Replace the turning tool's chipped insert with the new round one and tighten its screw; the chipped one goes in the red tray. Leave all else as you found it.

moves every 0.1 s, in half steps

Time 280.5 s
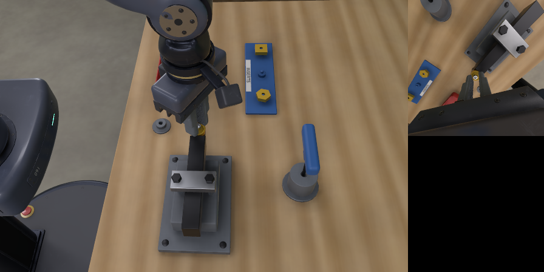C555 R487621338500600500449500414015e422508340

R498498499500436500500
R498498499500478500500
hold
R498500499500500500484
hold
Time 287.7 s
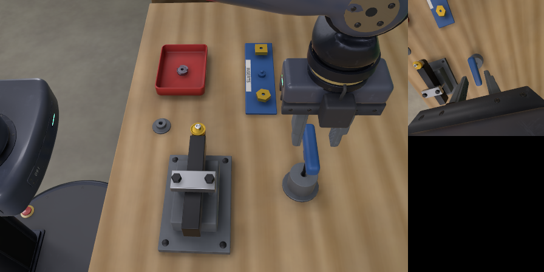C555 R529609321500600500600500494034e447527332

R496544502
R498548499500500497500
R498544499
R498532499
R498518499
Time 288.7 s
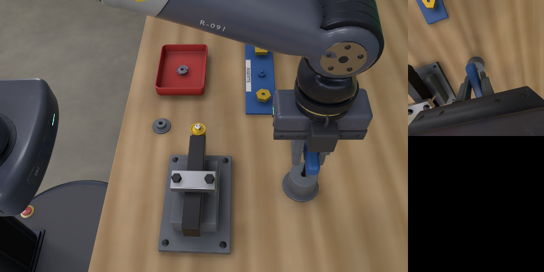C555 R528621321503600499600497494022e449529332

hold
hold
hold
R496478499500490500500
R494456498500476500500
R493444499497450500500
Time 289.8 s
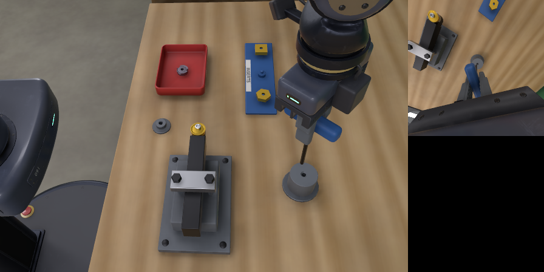C555 R526604322502600499563499577017e443523333

R470478512497394500500
R466482513496394502500
R460484514497392503500
R459488516499394502500
R458490517499394502500
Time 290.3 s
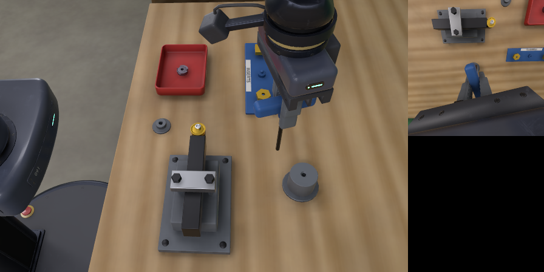C555 R517599325502600500469501595017e435516335

R458490517499394502500
R458492517499394502500
R458492517499392502500
R458492517499394502500
R458492517499394502500
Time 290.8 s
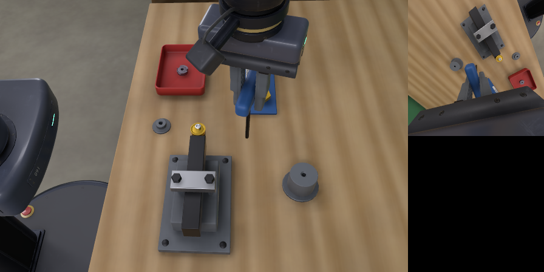C555 R506597330501600500403501525017e426510337

R458494517499396502500
R455496517500394500500
R455498517500394500500
R455500517499392502500
R458504517499400502500
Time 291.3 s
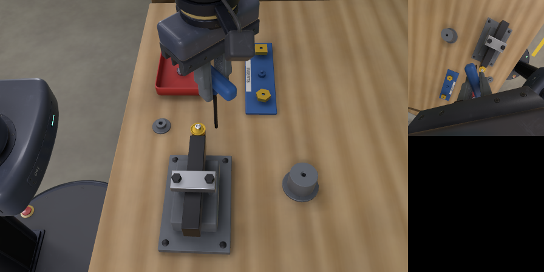C555 R494597335500600500426500432017e416506339

R459508516502408501500
R468506510502430501500
R481504508500458500500
R492502504500478500500
R494500501500490500500
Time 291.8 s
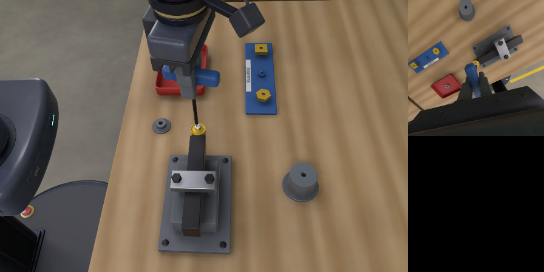C555 R487599338500600500474500404017e411504340

hold
hold
hold
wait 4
R501500498
hold
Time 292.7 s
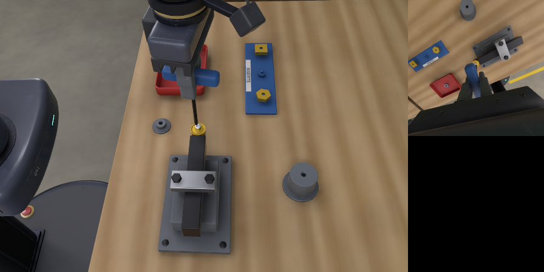C555 R487599338500600500475500403017e410504340

hold
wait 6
R497504500
R499508502
R499510502
R499508502
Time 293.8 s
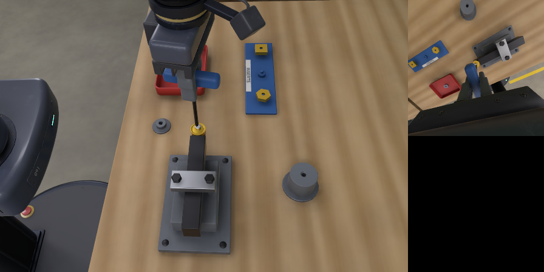C555 R487600338500600500475500403017e411504340

R498504499
hold
R498500499
hold
R498500499500504500500
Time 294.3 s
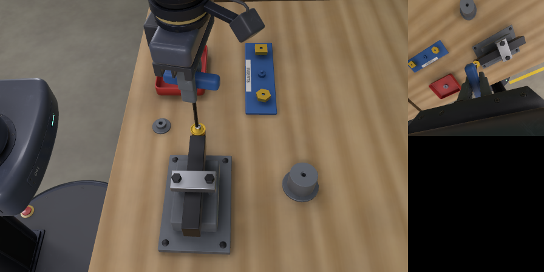C555 R487601339500600500475500403017e411504340

R498502499500528500500
R500504500500552500500
R500502500500564500500
R500502500500566500500
R498502499500568500500
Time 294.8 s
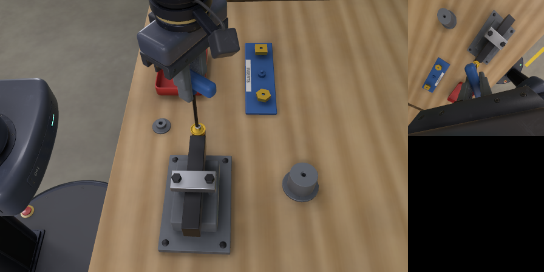C555 R487601339500600500430500428017e412504340

R498500499500568500500
R500502497500566500500
R501502498500566500500
R501502498500566500500
R500500497500566500500
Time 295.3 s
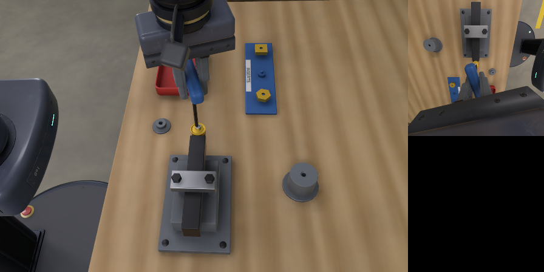C555 R487601339500600500403500476017e412504340

R500502497500570500500
R500502497500574500500
R500502500499576502500
R498502499499576502500
R500502497500576500500
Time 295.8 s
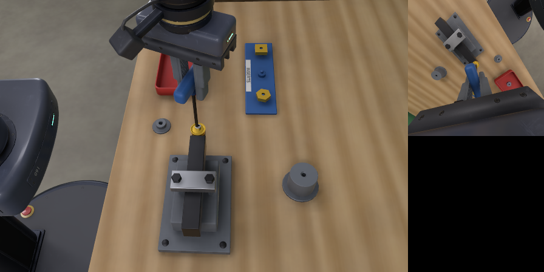C555 R488601338499600500410499543017e412504340

R500502497500576500500
R500502497500578500500
R498500499500576500500
R498502499500574500500
R498502499500576500500
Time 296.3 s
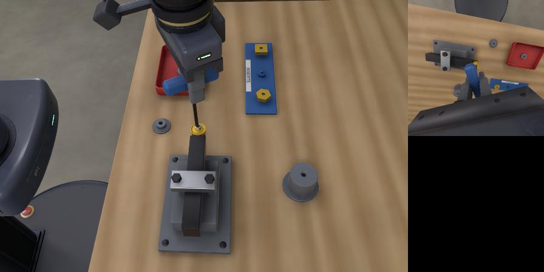C555 R488601338500600501467499595017e412504340

R498502499500576500500
R498502496500576500500
R498500496499574502500
R497502497499576502500
R497502500500576500500
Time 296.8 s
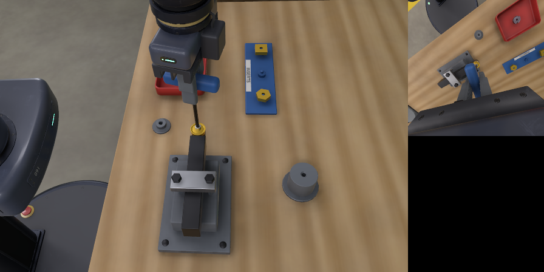C555 R488601338500600500537500593017e412504340

R496500499500578500500
R496500499502576501500
R496500499502576501500
R497502500500576503500
R497502500500576503500
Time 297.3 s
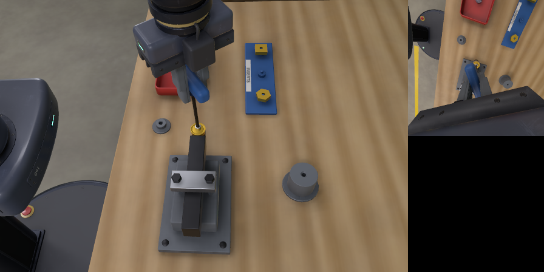C555 R487601338500600500586500551017e412504340

R496502499502574501500
R496500499500576500500
R496500499499576502500
R497500500500574503500
R497502500502576501500
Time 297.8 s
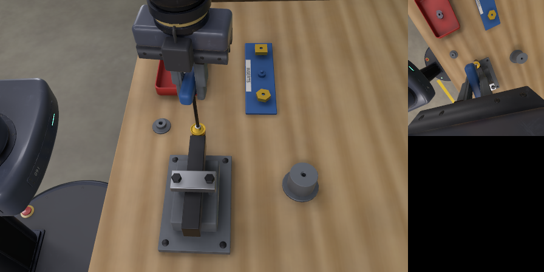C555 R487601338500600500597500475017e411504340

R497502500502576501500
R497500500500576503500
R497500500500576503500
R497500500499576502500
R496500499500576500500
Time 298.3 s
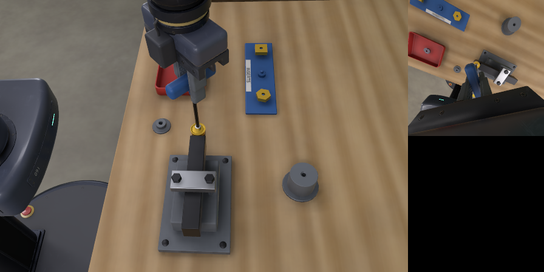C555 R487601338500600500563500422017e411504340

R497500500502576501500
R498500499500570503500
R498502499499544502500
hold
R496500499500502500500
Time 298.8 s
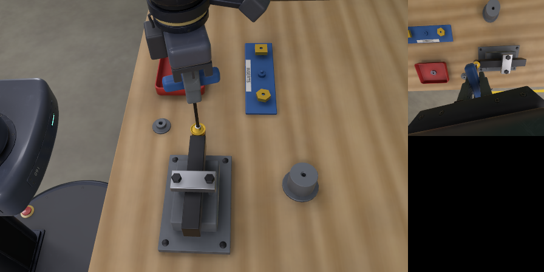C555 R487601339501600500519500402017e411504340

hold
R498498499
R498490499500496503500
R498482499500486503500
R498484499500462500500
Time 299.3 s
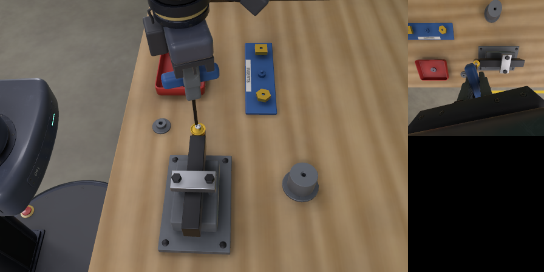C555 R487599338500600500523500403017e411504340

R498492499498436499500
R498498499498414499500
R500500500500402500500
R498498499500398500500
R500498497500396500500
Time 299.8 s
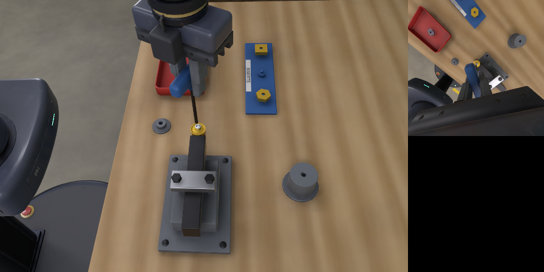C555 R487599338500600500590500456017e410504340

R500498497498400499500
R500500500497396500500
R499500502499398502500
R498498499500398500500
R500498497500396500500
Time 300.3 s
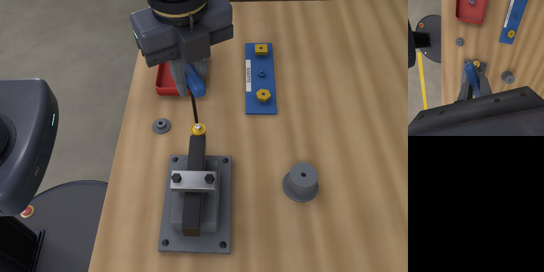C555 R487598338501600499587500550017e410504341

R498498499500396500500
R498500499500398500500
R498500499498398499500
R500500500498396499500
R499498502499398502500
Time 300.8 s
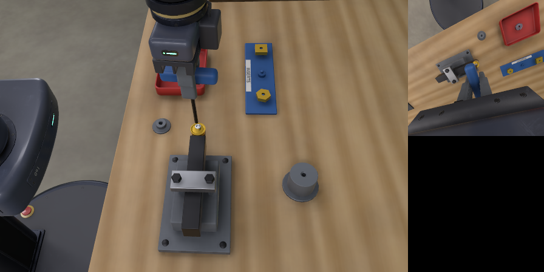C555 R487599338501600500518500598017e410504340

R498498499499396502500
R498498499500398500500
R498500499500396500500
R498500499498398499500
R498498499498396499500
